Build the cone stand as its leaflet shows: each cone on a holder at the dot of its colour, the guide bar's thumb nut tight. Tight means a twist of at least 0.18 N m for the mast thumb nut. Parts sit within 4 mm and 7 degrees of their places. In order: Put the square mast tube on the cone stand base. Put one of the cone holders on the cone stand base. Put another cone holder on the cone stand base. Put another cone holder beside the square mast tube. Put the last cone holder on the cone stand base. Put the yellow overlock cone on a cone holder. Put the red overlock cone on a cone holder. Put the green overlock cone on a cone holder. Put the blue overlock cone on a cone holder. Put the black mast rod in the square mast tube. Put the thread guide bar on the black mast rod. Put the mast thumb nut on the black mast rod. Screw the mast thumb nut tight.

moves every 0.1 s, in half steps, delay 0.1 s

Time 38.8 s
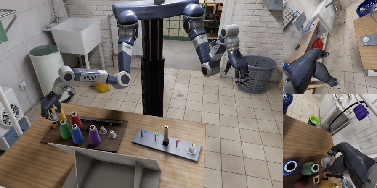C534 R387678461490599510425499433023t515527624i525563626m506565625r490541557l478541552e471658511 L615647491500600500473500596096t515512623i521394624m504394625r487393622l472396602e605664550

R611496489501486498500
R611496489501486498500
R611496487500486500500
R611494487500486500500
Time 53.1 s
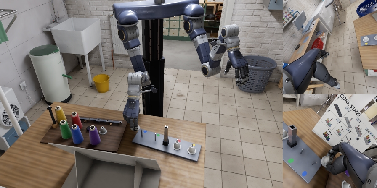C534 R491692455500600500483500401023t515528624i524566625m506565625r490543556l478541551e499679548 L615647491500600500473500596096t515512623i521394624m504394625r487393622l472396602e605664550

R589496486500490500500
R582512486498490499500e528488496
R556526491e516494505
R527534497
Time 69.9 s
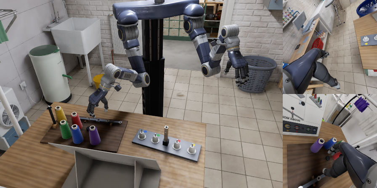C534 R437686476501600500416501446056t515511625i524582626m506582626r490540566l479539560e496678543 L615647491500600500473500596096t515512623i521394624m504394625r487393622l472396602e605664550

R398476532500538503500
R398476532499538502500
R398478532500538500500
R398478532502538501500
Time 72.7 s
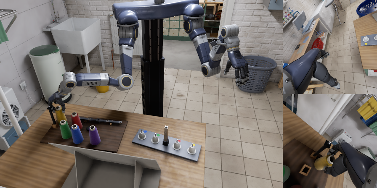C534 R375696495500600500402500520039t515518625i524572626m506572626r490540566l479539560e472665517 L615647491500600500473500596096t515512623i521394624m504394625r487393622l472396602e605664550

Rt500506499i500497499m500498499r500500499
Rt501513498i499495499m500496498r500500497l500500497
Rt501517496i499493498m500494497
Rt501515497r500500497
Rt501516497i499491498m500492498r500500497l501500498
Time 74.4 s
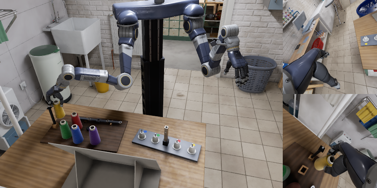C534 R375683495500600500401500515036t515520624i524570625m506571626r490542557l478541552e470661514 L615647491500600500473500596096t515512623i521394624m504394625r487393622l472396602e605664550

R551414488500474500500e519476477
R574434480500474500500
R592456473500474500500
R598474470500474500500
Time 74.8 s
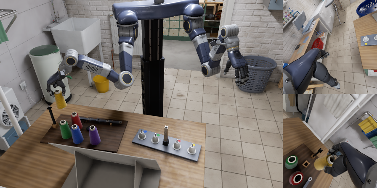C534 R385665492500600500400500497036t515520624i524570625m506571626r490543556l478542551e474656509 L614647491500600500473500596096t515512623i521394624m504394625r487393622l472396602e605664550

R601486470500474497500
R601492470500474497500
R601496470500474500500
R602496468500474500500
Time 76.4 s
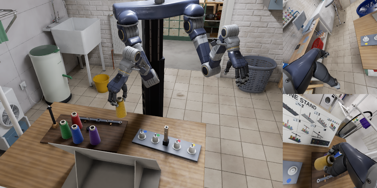C534 R473659461499600500432500426036t515520624i524570625m506571626r490543556l478542551e510665528 L615647491500600500473500596096t515512623i521394624m504394625r487393622l472396602e605664550

R600496468500474497500
R600496468498474499500
R600494468498474499500
R600494468498474499500
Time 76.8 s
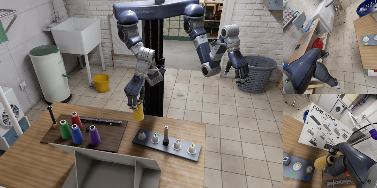C534 R495658454500600501448500414036t515520624i524570625m506571626r490543556l478542551e515663529 L615647491500600500473500596096t515512623i521394624m504394625r487393622l472396602e605664550

R600494468498474499500e530474497
R600496468500474500500
R600496468500474500500
R597494469498474499500
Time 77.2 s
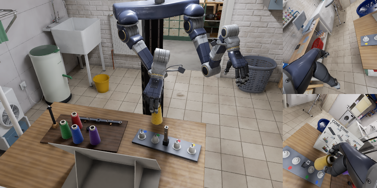C534 R518658446499600501466500406036t515520624i524570625m506571626r490543556l478542551e521658529 L615647491500600500473500596096t515512623i521394624m504394625r487393622l472396602e605664550

R597496469498474499500
R598500467498474499500
R597512469500474497500
R593528471498474499500
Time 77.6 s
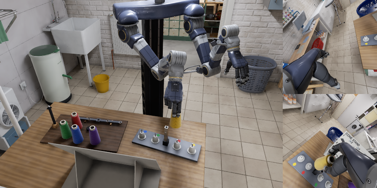C534 R540658438499600501485501401036t515520624i524570625m506571626r490543556l478542551e526651526 L615647491500600500473500596096t515512623i521394624m504394625r487393622l472396602e605664550

R575550475498478499500
R553574482498482499500
R527578490500488497500
R507566497
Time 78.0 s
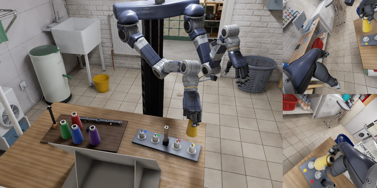C534 R557668432499600501502501400036t515520624i524570625m506571626r490543556l478542551e527648524 L615647491500600500473500596096t515512623i521394624m504394625r487393622l472396602e605664550

R497542500
R496518502498500499500
hold
hold
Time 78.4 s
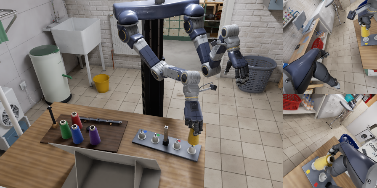C534 R558679432500600501505501400036t515520624i524570625m506571626r490543556l478542551e525652525 L615647491500600500474500596096t515512623i521394624m504394625r487393622l472396602e605664550

hold
hold
R494498501
hold
hold
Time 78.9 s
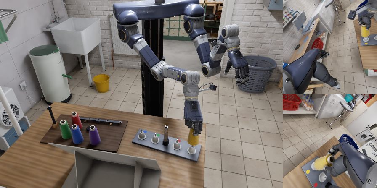C534 R558679432500600500505500400036t515520624i524570625m506571626r490543556l478542551e525652525 L615647491500600500474500596096t515512623i521394624m504394625r487393622l472396602e605664550

R496500502
R496512502
R496524502
R496534502e498506506
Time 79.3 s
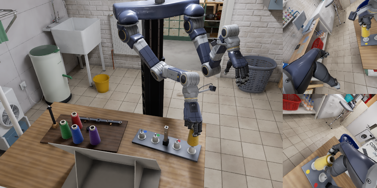C534 R558681432500600500505500400036t515520624i524570625m506571626r490543556l478542551e524652525 L615647491500600500473500596096t515512623i521394624m504394625r487393622l472396602e605664550

R497536500
R500536503
R498534503
R496526502
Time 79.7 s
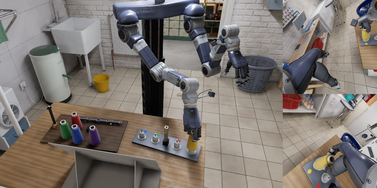C534 R558689432500600501505501400036t515520624i524570625m506571626r490543556l478542551e523654527 L615647491500600500473500596096t515512623i521394624m504394625r487393622l472396602e605664550

R496516502i499492499m500491497
R498512503
R498514503t500512498i500494499m500493498
Rt500504499i500498499m500498499
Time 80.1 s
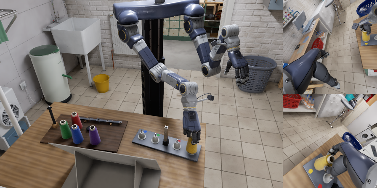C534 R558693432500600500505500400036t515520624i524571626m507571626r490543556l478542551e522656528 L615647491500600500473500596096t515512623i521394624m504394625r487393622l472396602e605664550

R497500500500498500500t500499500i500501500m500501500
Rt500498500i499502500m500502500
Rt500497500i500504500m500503500
Rt500496500i500505500m500504500
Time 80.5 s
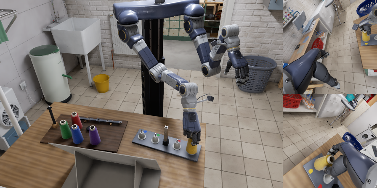C534 R558694431500600500506500400040t515517624i524572626m507572626r490543556l478542551e522656527 L615647491500600500473500596096t515512623i521394624m504394625r487393622l472396602e605664550

Rt500492500i500509500m500510500r500498504l500498504
Rt500495500r500499503l500499503
Rt500498500r500498507l501498506
R498494503r500499504l500500503
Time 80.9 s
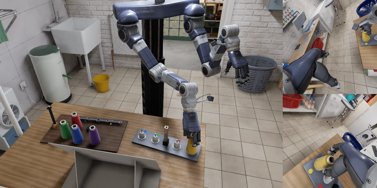C534 R558694431500600500506500400056t515511624i524581626m507582626r490542559l478541554e522656527 L615647491500600500473500596096t515512623i521394624m504394625r487393622l472396602e605664550

R498474503r500500504l500500503
R498450503500502500500r500500502l500500502
R485424507500508500500r500500502
R469410512500514500500
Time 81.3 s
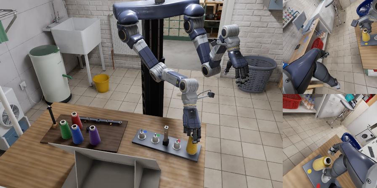C534 R557687432500600501504501400056t515511624i524582626m507583626r490541564l478540558e523655527 L615647491500600500474500596096t515512623i521394624m504394625r487393622l472396602e605664550

R440426518500522500500r500500502l501500501
R412452525500526500500r500499501
R398480532500528500500r500499501
R391496535502528501500l500499501e484532523
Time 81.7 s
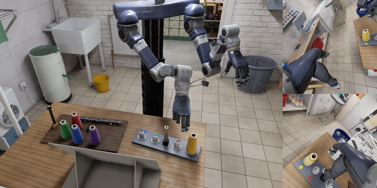C534 R544673436501600499487500401056t515511624i524582626m507583626r490540566l479540559e523656528 L615647491500600500474500596096t515512623i521394624m504394625r487393622l472396602e605664550

R389504533502528501500
R392504533502528501500
R392506533502528501500
R390506532500530500500
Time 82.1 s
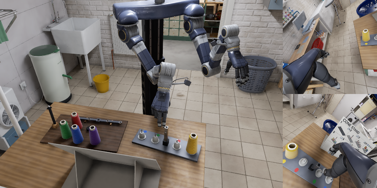C534 R521673443500600500467500406056t515511624i524582626m507583626r490540566l479539560e519663533 L615647491500600500474500596096t515512623i521394624m504394625r487393622l472396602e605664550

R389506533499530502500
R394506534502528501500
R394506534502528501500
R394506534502528501500
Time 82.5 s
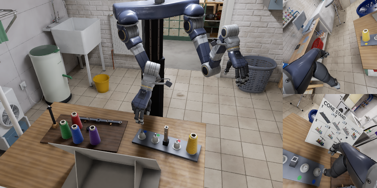C534 R497675451500600500447500415056t515511624i524582626m507583626r490540566l479539560e512669536 L615647491500600500474500596096t515512623i521394624m504394625r487393622l472396602e605664550

R395504532500528500500
R395504532500528500500
R394506534500528503500e482506497
R394506534500528503500
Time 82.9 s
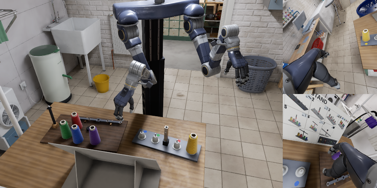C534 R474676458500600500430500428056t515511624i524582626m507583626r490540566l479539560e507672537 L615647491500600500474500596096t515512623i521394624m504394625r487393622l472396602e605664550

R395504532500528500500
R395504532500528500500
R395504532500526500500
R395504532500528500500
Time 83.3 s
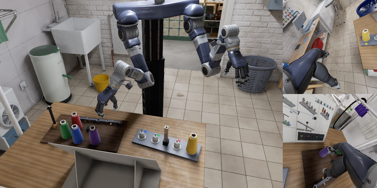C534 R452677465500600500417500444056t515511624i524582626m507583626r490540566l479539560e502673536 L615647491500600500474500596096t515512623i521394624m504394625r487393622l472396602e605664550

R395504532499528502500
R397504534499528502500
R395506535500528500500
R397506534502528501500
